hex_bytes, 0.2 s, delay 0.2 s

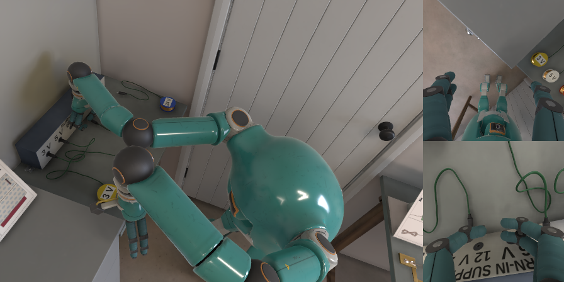R -277 930 806, 1 100 -1, -43 0 -90, 21, tips 0 -20 130, 12 19 131, -12 18 131. L -40 713 331, 0 100 0, -39 0 92, 126, tips 0 75 145, 12 -74 147, -12 -74 147. Base. Camera 986, 16 75 65, 98 -21 0

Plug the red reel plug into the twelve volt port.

7E473F814807803830D55800800800800800800800800800800800800800800800000800800800800800800800800800800800800
